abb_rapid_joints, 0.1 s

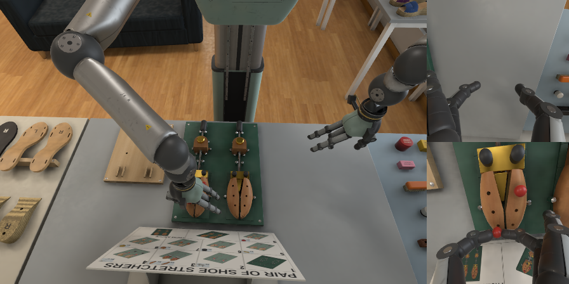R joints 75 25 -102 80 -69 -10 56, 541 -146 44, 0 -1 -100, 3 100 -1, 11, tips 0 -17 129, 23 84 143, 0 12 130, -23 90 139. L joints 101 66 -125 127 -67 -11 58, 373 325 137, 0 0 -100, -2 100 0, 62, tips 0 41 145, 23 -102 129, 0 -39 146, -23 -102 129. Torso joints 902. Base. Camera 814 -42 775, -57 -5 -82, -5 100 -2
T_ROB_R: MoveAbsJ [74.8,25.5,-102.2,79.6,-69.3,-10.3,55.6], vmax, fine, tool0;
T_ROB_R: g_MoveTo 11.3;
T_ROB_R: Set_thumb [0.0,-16.7,128.8];
T_ROB_R: Set_index [23.0,84.0,142.7];
T_ROB_R: Set_middle [0.0,12.3,130.3];
T_ROB_R: Set_ring [-23.0,90.3,139.2];
T_ROB_L: MoveAbsJ [100.6,66.4,-125.1,126.7,-66.6,-11.3,57.7], vmax, fine, tool0;
T_ROB_L: g_MoveTo 61.9;
T_ROB_L: Set_thumb [0.0,40.6,144.9];
T_ROB_L: Set_index [23.0,-102.3,129.5];
T_ROB_L: Set_middle [0.0,-39.0,146.5];
T_ROB_L: Set_ring [-23.0,-102.2,129.5];
Set_torso [902.0];
Set_base [0.0,0.0,0.0];

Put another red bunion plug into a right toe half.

T_ROB_R: MoveAbsJ [74.8,25.2,-102.8,79.2,-68.7,-10.1,55.5], vmax, fine, tool0;
T_ROB_R: g_MoveTo 0.0;
T_ROB_R: Set_thumb [0.0,-13.2,127.5];
T_ROB_R: Set_index [23.0,83.9,142.8];
T_ROB_R: Set_middle [0.0,8.0,128.1];
T_ROB_R: Set_ring [-23.0,90.1,139.6];
T_ROB_L: g_MoveTo 62.6;
T_ROB_L: Set_thumb [0.0,41.0,144.9];
T_ROB_L: Set_index [23.0,-102.5,129.4];
T_ROB_L: Set_middle [0.0,-39.2,146.5];
T_ROB_L: Set_ring [-23.0,-101.8,129.9];
